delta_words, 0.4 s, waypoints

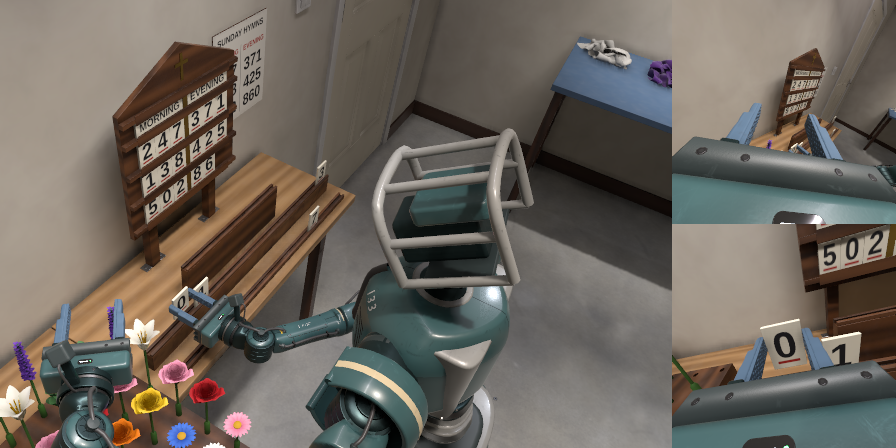R -206 1075 845, -87 0 48, 48 0 87, 49. L -267 734 545, -23 3 97, 97 0 23, 62. Base. Camera 1212, 9 68 73, 99 -13 0

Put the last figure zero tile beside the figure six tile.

R right 8 up 60 away 49 tipaway 0 close 6 L right 0 B500501500
